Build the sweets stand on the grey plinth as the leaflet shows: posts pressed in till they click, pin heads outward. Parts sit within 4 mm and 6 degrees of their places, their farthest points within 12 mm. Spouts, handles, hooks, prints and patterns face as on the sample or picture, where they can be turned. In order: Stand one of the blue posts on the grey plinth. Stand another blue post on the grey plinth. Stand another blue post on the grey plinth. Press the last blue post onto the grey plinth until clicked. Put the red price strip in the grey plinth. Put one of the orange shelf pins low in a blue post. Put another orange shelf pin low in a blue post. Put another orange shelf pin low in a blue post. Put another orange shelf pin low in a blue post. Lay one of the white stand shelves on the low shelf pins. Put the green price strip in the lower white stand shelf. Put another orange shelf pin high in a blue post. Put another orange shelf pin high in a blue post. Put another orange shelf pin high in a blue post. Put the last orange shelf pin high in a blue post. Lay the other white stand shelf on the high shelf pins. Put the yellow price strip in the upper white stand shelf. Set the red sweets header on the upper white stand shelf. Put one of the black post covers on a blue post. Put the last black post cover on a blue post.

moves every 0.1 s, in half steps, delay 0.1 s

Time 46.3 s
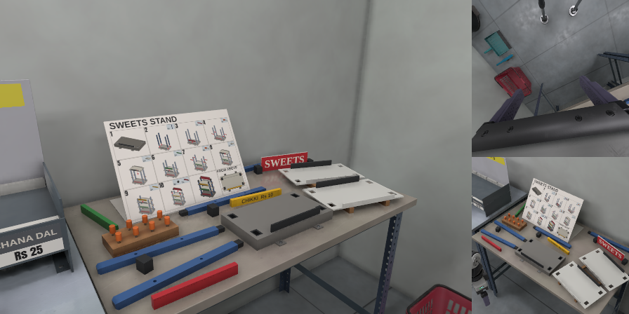C518 R620551373500600500405500468110e681514310

hold
R500496500
R500486500e500484500
R500470500e500468500
R500454500e500456500
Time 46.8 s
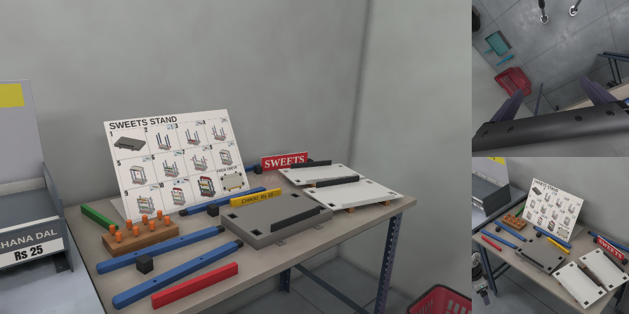C518 R620549374500600500405500468110e681513310

R500446500e498454501
R500452500e498456501
R500458500e500458500
R500456500e500458500
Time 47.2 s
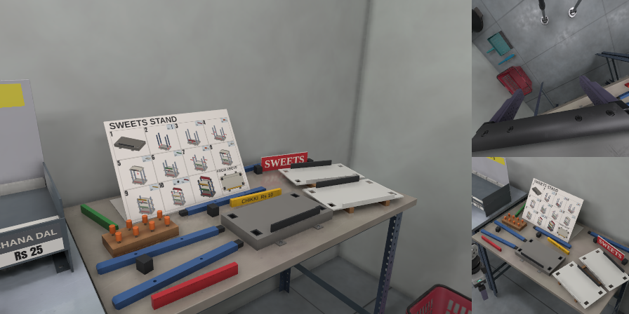C518 R620539373500600500405500468110e680504310

R500458500e500458500
R500460500e500460500
R500462500e502460499
R500456500e500456500
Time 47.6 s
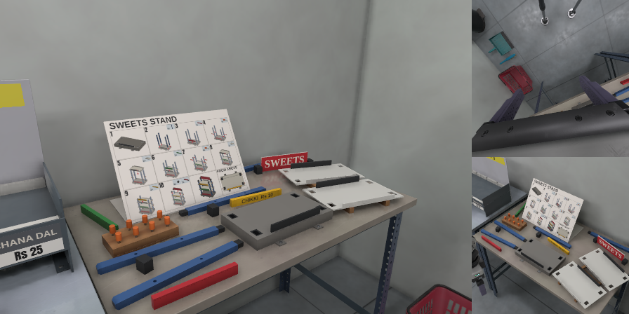C518 R620531373500600500405500468110e681495310

R500456500e500456500
R500460500e500458500
R500472500e502462499
R500484500
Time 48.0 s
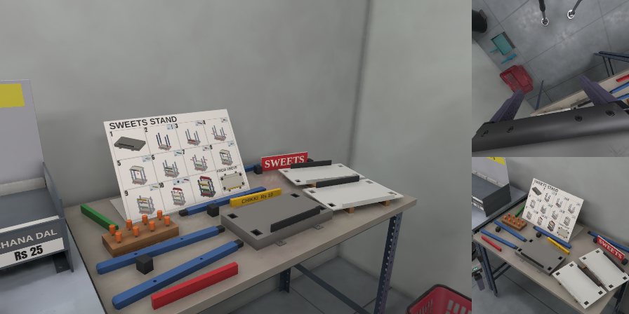C518 R620522373500600500405500468110e681487310

hold
hold
hold
hold
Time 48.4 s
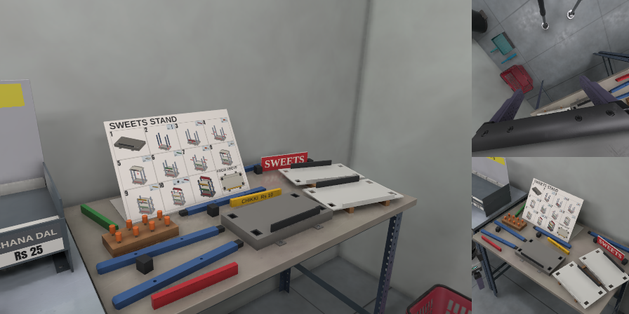C518 R620521373500600500405500468110e681484310

R500500500 B502499502
B509496508
B522490517
B536485528
B547480537
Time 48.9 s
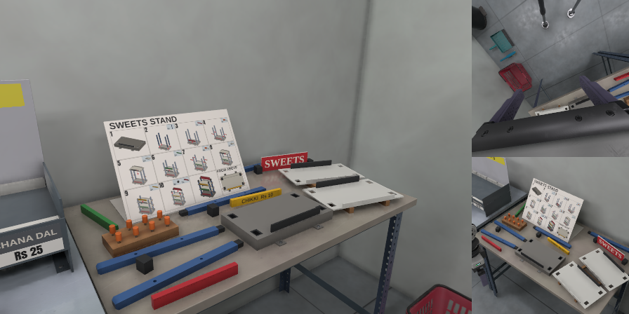C518 R617521379500600501406500465110e680484315

B555477543
B560475547
B561476548
B559477546
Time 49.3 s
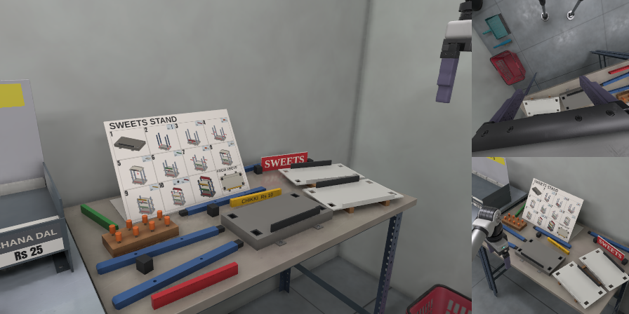C518 R601521403499600500411500454110e672484345

B553479542
B544481535
B532486526
B519492515
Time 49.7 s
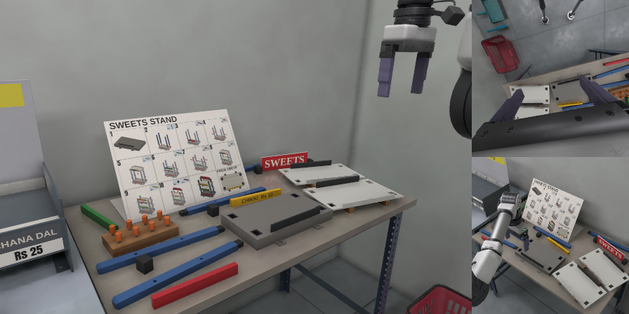C518 R584522423500600500417500444110e660484375

hold
hold
hold
hold
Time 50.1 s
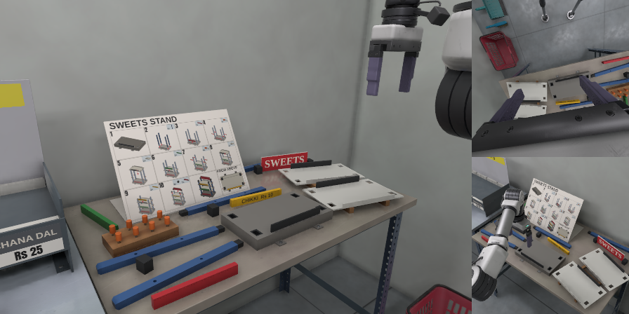C518 R581521425500600500418500443110e657484381

hold
hold
hold
R485512504500500500460
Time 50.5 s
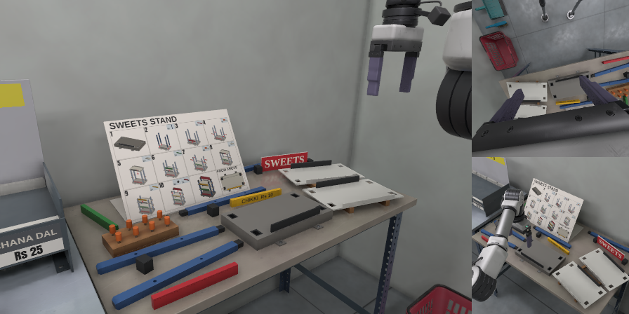C518 R581521425500600500418500443110e657484381

R466524512500502500460
R443540518501508498460
R428548524503516497500
R416556526505524496460e446490582
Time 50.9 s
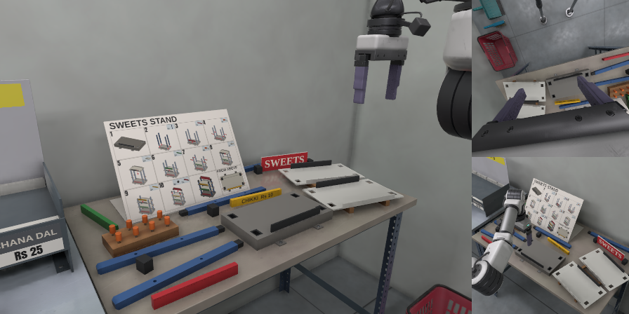C518 R573527427501600501416501446095e654483387

R408558526507530496460e435502593
R403560523507534496473e425518602
R401558517509536495500e415520598
R399554510509536495500e404506587
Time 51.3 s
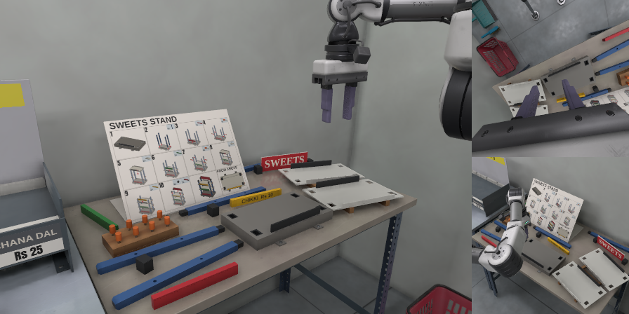C518 R557538432504600504408505462046e641482405

R397550504511534495500e396512583
R396544498512534497500e390518576
R393540490512536497500e381512566
R393536482513536496500e373496552
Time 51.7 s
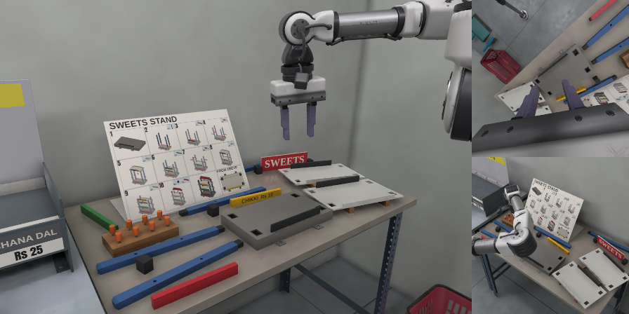C518 R534549433510599509401511490046e620485423

R393534474513536496500
R395534467513534496500
R399536464515534496500
R403538458516534498500
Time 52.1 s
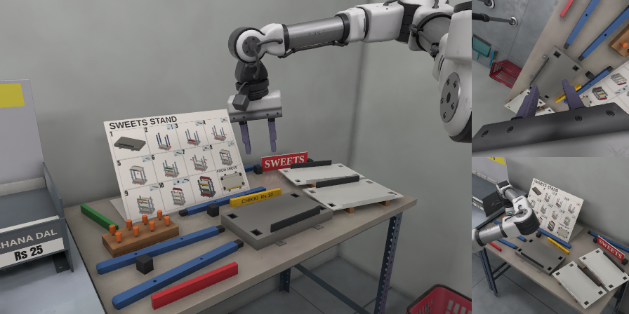C518 R515555429516598514402514512046e593484432

R406540454516534498500
R413546448518534497500
R418554444518534497500
R426562444518534499500
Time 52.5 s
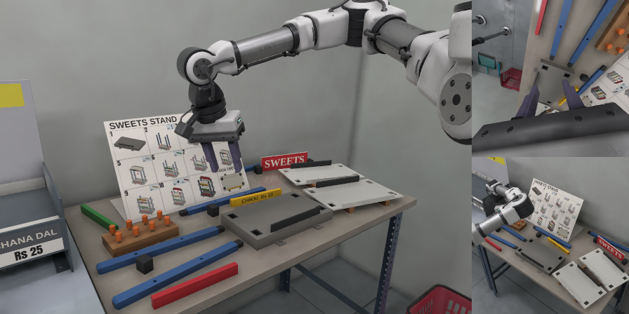C518 R493565419524595521409514540046e565486433

R432570444520534498500
R443578445521532500500
R450586447521532500500
R463594456521530500500
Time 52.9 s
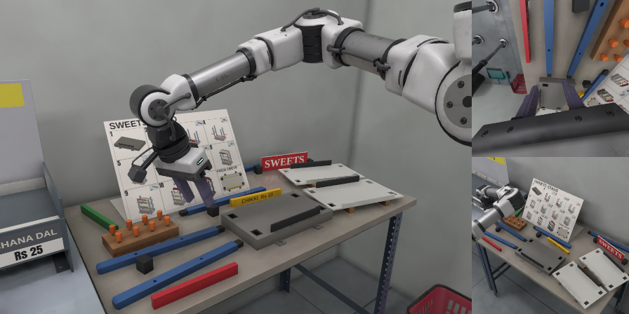C518 R480580407531591527422508562046e541494427

R471600462518526499500
R483592476515518500500
R489576484508512500500
R495554495504506501500
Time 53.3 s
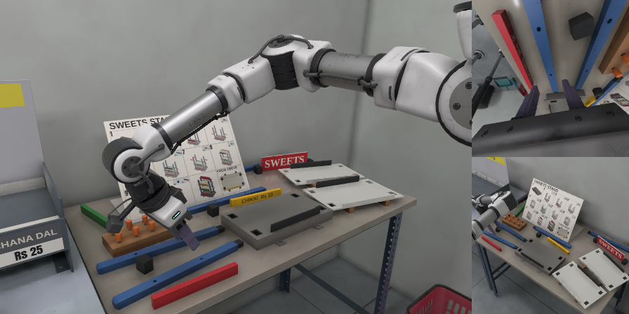C518 R475599401537587533433501574046e525506420

R497536497
R500520500
R500508500
hold
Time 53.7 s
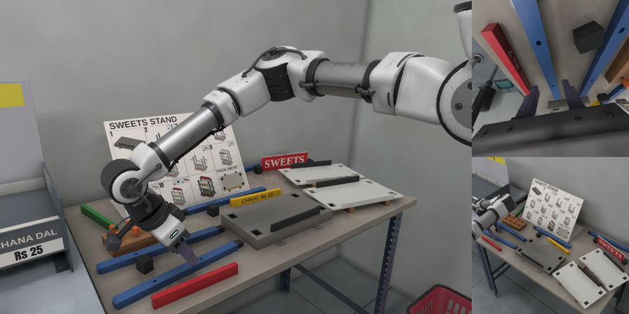C518 R474606400538587533434500575046e522512418

hold
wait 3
R501516504
R502534506501500502500
R501544504
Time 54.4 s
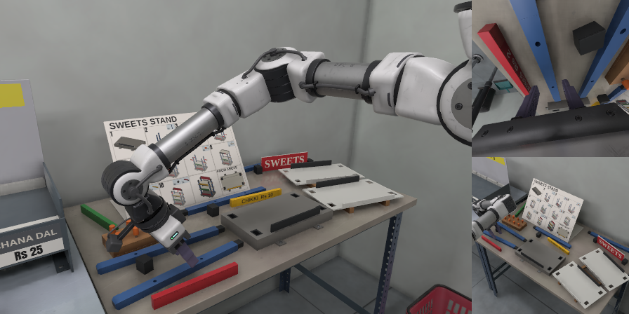C518 R474608401538587533434500575046e522512418

R500540500
R500530500
R500520500
R500510500
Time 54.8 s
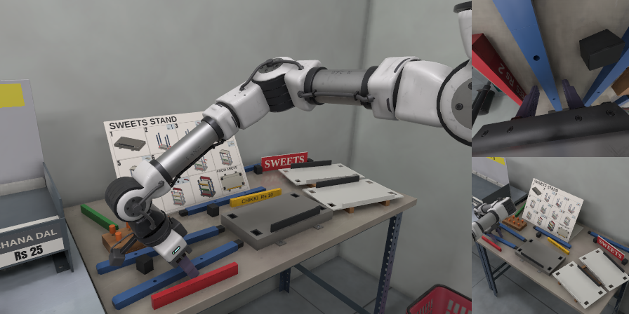C518 R474615401537587533434500575046e521517417

R500510500500500500466
hold
hold
hold
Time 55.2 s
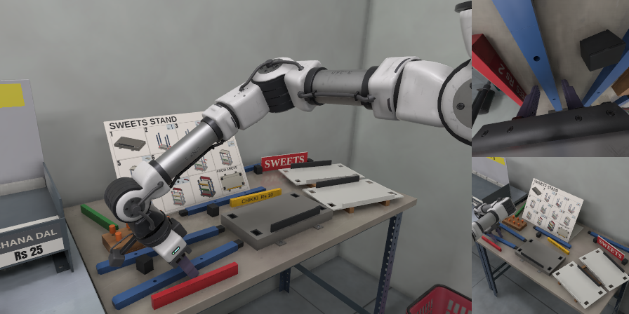C518 R474615401538587533434500575037e521517417

hold
hold
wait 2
R501490502
R503468503
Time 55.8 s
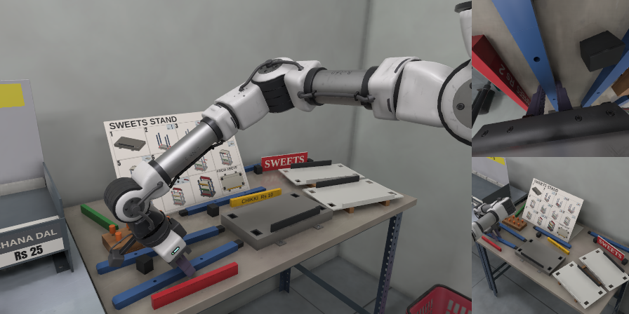C518 R474615401538587533434500575021e520517417

R504434507
R507412509
R509398516
R513396523497500503500e544438525
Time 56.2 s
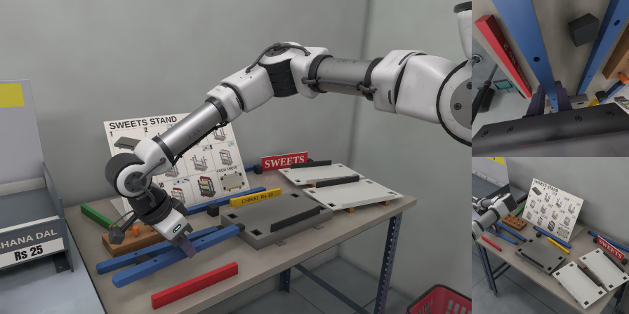C518 R475601402537587533434499575021e524510419

R517394531493502510500
R517398533487502520500
R517404537482504526500
R516410543479502529500
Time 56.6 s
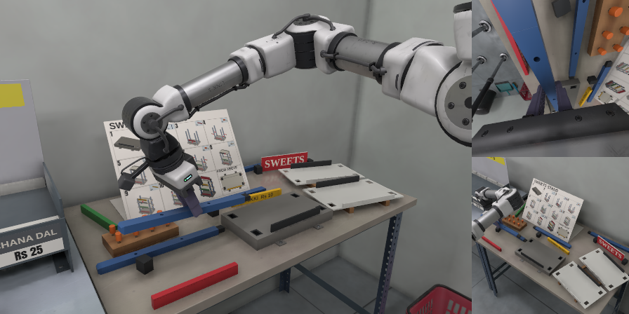C518 R478580408528592527435497576021e536497426

R515420548478502531500
R516428551478502531500
R517438553478504531500
R518446555477502529500
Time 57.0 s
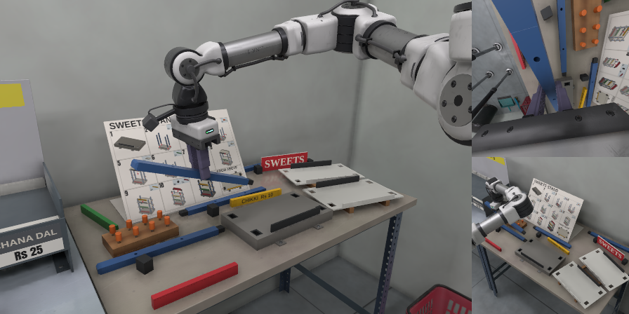C518 R482564418507599512437495578021e560489433

R518454557477502529500
R519458559476502532500
R522464558476502532500
R524468556475502530500
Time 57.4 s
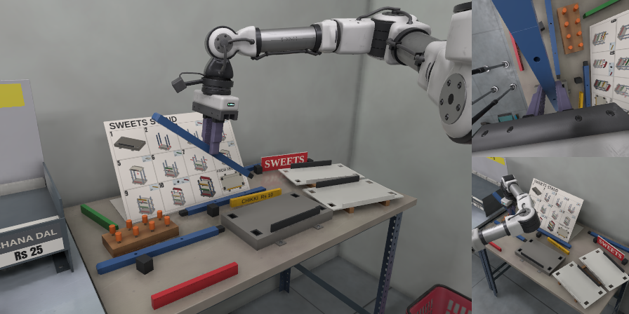C518 R486555430485599496439494579021e582493436

R525472553477502529500
R527476553477502529500
R529480550475500530500
R530486548475500530500
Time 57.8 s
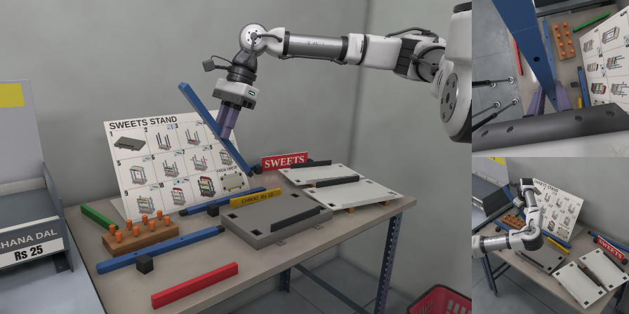C518 R492549441465592481442495581021e598503435

R531498543475500530500
R532510539475502530500
R525524530475500530500
R519536524475500530500
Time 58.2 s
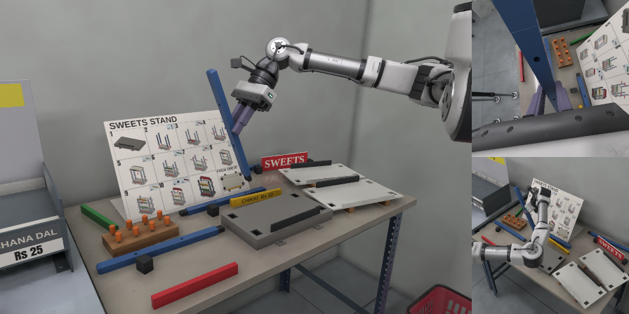C518 R498549449446577466443496582021e609518433

R513548515475500530500
R509552510476500527500
R505554505480500524500
R503554503484500517500
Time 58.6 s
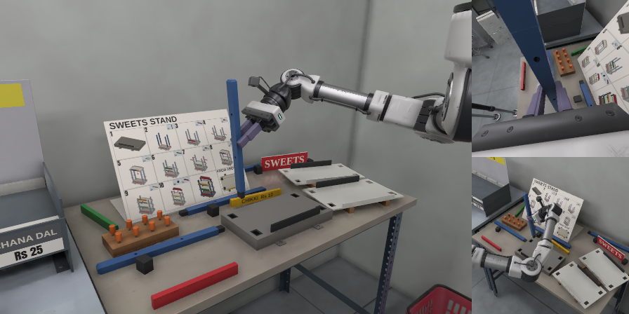C518 R501559452432558455443498582021e613537428

R501546502491500511500
R500532500495500505500
R500518500
hold
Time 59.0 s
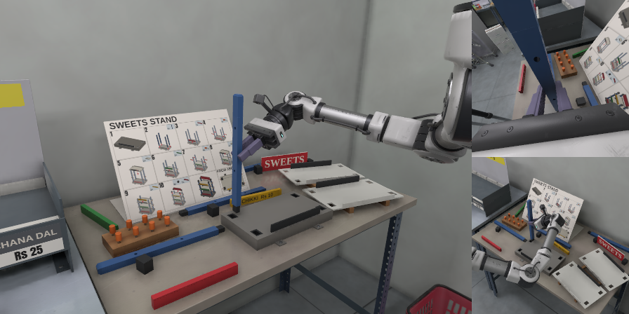C518 R501568452428550451443499582021e613547425

R500502500
hold
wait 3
R492494494500498500500
R486490487
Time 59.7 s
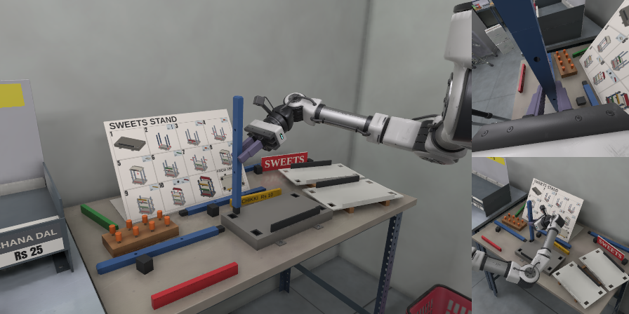C518 R501568452428550451443499582021e613548425

R486488487
R492488492
R495492497498500501500
R498496501
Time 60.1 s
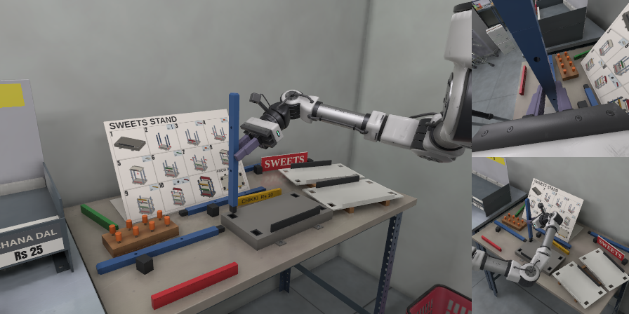C518 R498566450429550451443499582021e612547426

hold
R500498500
hold
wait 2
R501510502
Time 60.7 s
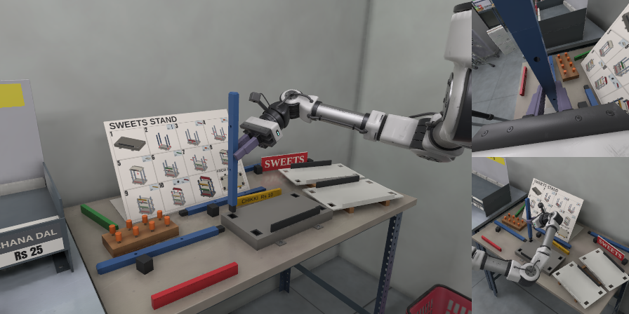C518 R498566450429550450442500582021e611547426

R502520501
R502528499
R500528500
R500528500
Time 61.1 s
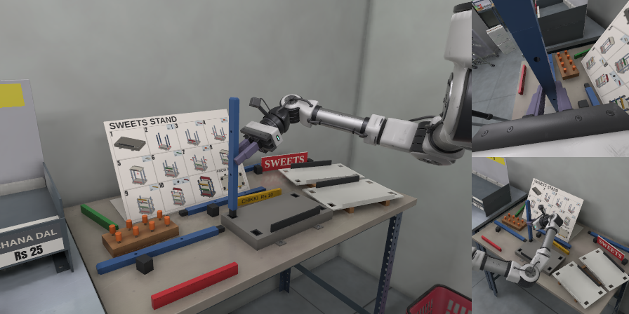C518 R498570450429550450442500582021e611548425

R500528500
R500524500
R498518501501500498500
R498516499
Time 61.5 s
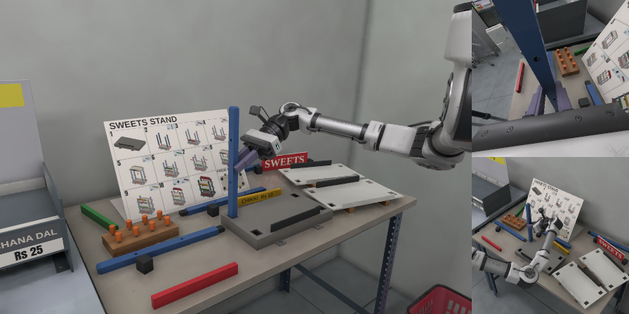C518 R498574450429549450442500582021e611551424

R498520499
hold
hold
R498508501
R500498500
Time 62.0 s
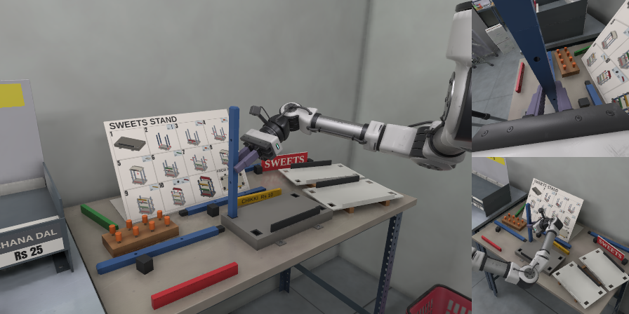C518 R498574450429549450443499582021e610551424

R500496500
hold
R502496501500500500500
hold
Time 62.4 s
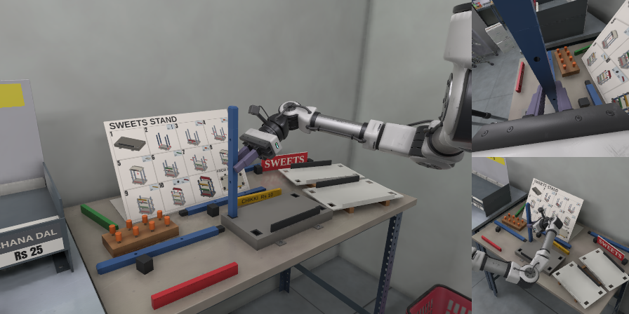C518 R498574450429550450442500582021e611551424

hold
R500500500
hold
R500508500
R499518498
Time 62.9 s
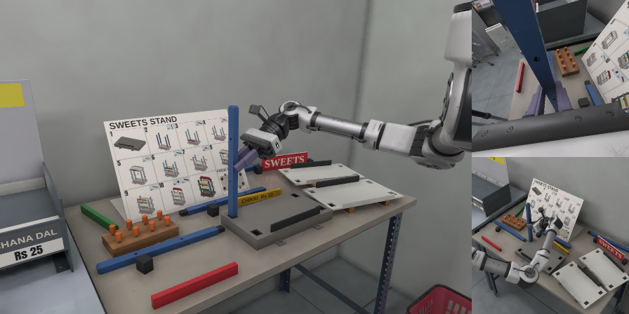C518 R498574450429550450442500582021e611551424

R498522499
R498526499
R495528497
R495526497
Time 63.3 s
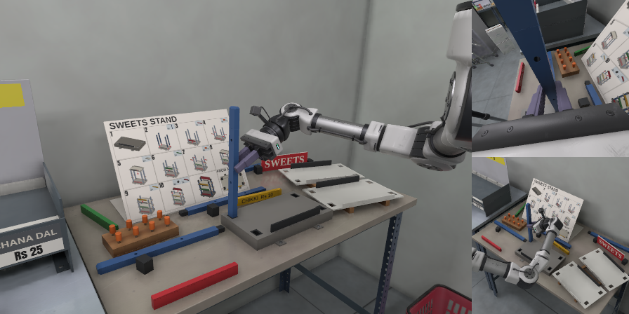C518 R498574450428549450443499582021e610551424

R499510498
R502496499
R502492499
hold
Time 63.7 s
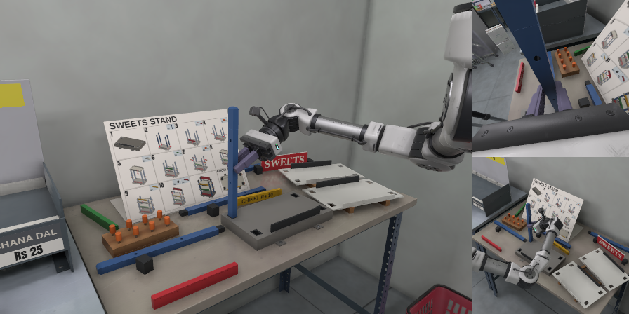C518 R498575450429550450443500582021e610552424

hold
R502498499500500500500
hold
hold
hold
R500500500
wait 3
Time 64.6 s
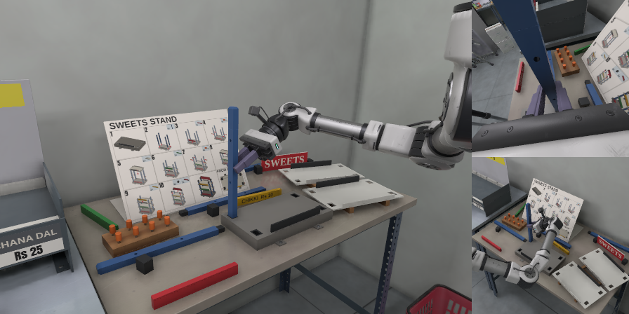C518 R498575450429550450443500582021e610551424

R500500500500500500519
hold
hold
hold
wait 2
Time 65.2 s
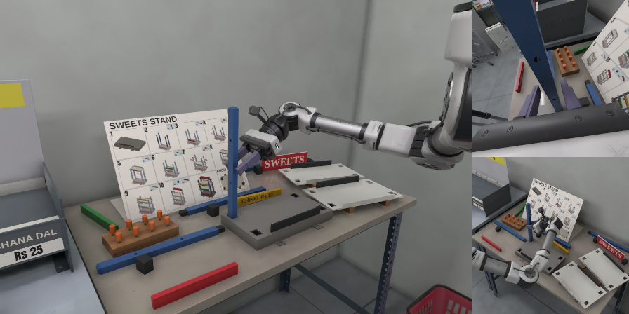C518 R498575450429550450443500582040e610551424

R505496503
R517486510
R526474526500500500493
R513474554502500499500
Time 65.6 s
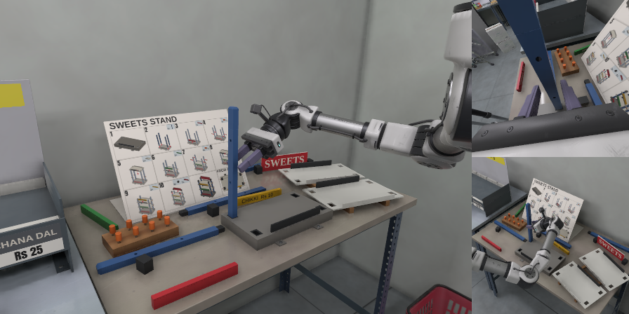C518 R500573452429550450443500582040e611550424

R490476577503500497500
R467478590506500492500
R450472589507500488500
R435460572510500483500
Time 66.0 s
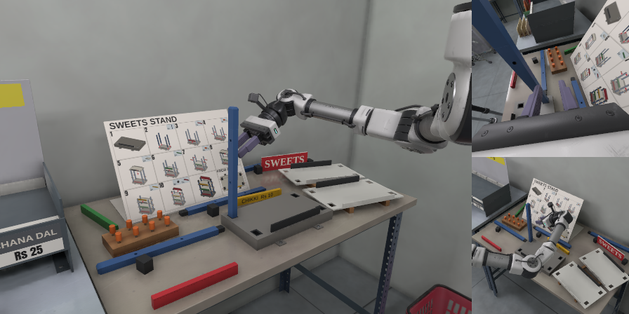C518 R498568467431554452442500582033e603543430

R426448548513500480500
R422440511516500477500
R421442478518502476500
R425456448520502474500
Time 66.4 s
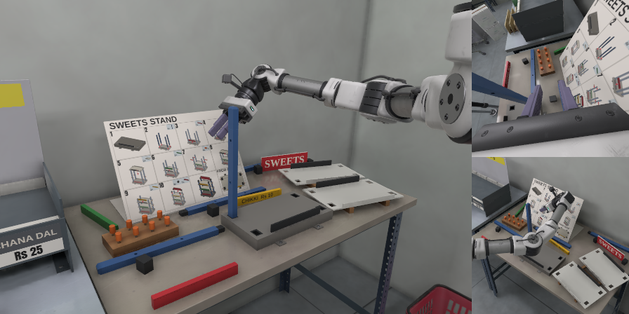C518 R484557475440567457442501581033e584528437

R433474430521502471500
R442496419522500469500
R452516416522500469500
R461534420522500469500
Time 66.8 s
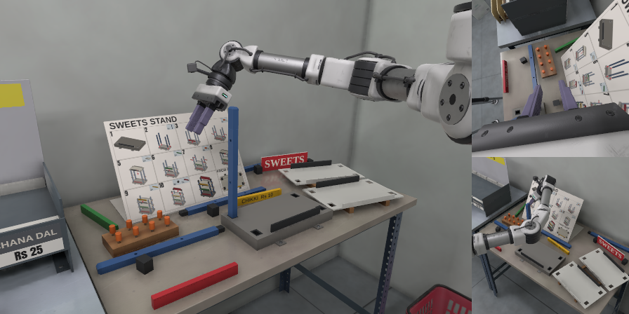C518 R470553461456584468443501582033e576515438

R469546426522500469500
R477552434522500469500
R481554439522500469500
R487554446524500468500
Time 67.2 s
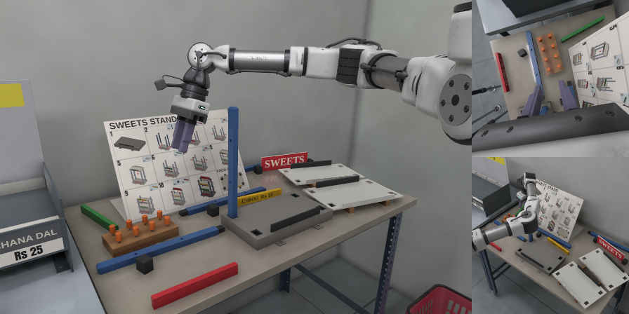C518 R464562446476595482443501582033e567508437

R487554447524500468500
R489556453522500467500
R491556455522500467500
R493556460522500469500
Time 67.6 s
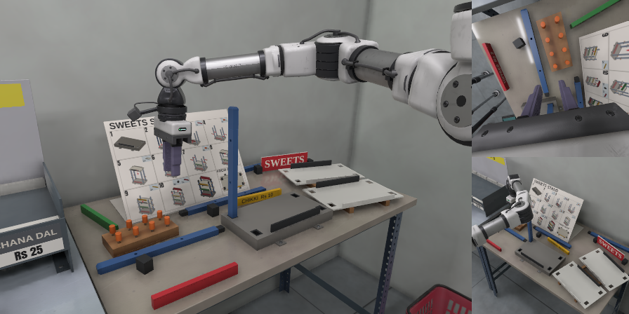C518 R461574436498600498444501583033e553504434

R496554462524500468500
R497552466524500468500
R497552468524500468500
R498556471522502469500
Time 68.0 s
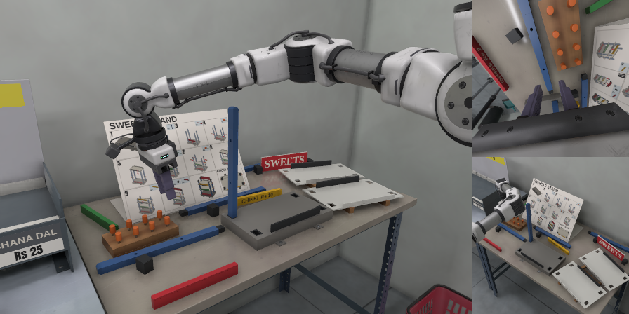C518 R460585428521597514444500583033e537504427

R498560471521500469500
R497564476518500476500
R497560480514500484500
R499548488508500492500
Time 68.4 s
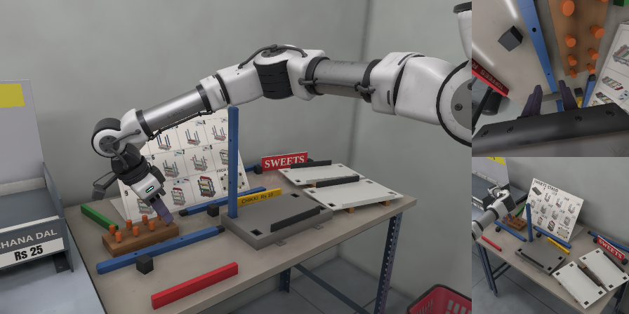C518 R459597423539588526444500583033e521511418

R500532494503500495500
R499518498
hold
R500502500
